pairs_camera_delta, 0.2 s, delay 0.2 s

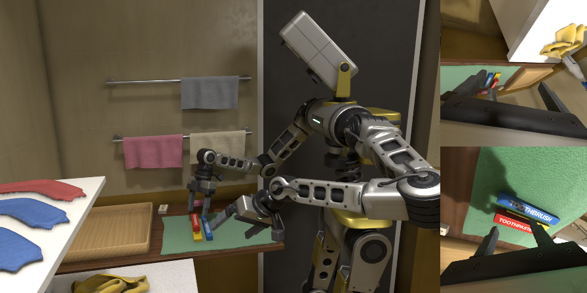R -86 244 1194, -17 99 1, 76 13 -64, 65. L 33 229 857, -59 62 52, -80 -33 -50, 110. Base. Camera 571, -3 -97 -23

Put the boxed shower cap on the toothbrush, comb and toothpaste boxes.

R: position x=+4 y=-3 z=+11 rotation rx=+0.0 ry=+15.1 rz=+3.6 grip=+7 | base forward=+0 left=+0 turn_left=+0.0
